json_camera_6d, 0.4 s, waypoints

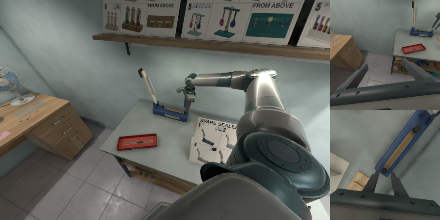R 172 -13 898, 0 69 72, -15 -71 69, 44. L -594 230 324, 8 -6 99, 100 -4 -9, 128. Base. Head -36 43. Camera 734, 0 -73 -68
{"right": {"position": [0.172, -0.013, 0.898], "rotation": [-0.989, 0.104, -0.102, -0.146, -0.713, 0.686], "gripper": 0.044}, "left": {"position": [-0.594, 0.230, 0.324], "rotation": [-0.043, -0.997, -0.058, 0.996, -0.038, -0.086], "gripper": 0.128}, "base": [0.000, 0.000, 0.000], "head": [-0.629, 0.751]}

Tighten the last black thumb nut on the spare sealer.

{"right": {"position": [0.187, -0.040, 0.843], "rotation": [-0.597, 0.578, -0.556, -0.775, -0.595, 0.213], "gripper": 0.044}, "left": {"position": [-0.595, 0.231, 0.323], "rotation": [-0.042, -0.997, -0.059, 0.996, -0.037, -0.085], "gripper": 0.128}, "base": [0.000, 0.000, 0.001], "head": [-0.628, 0.751]}
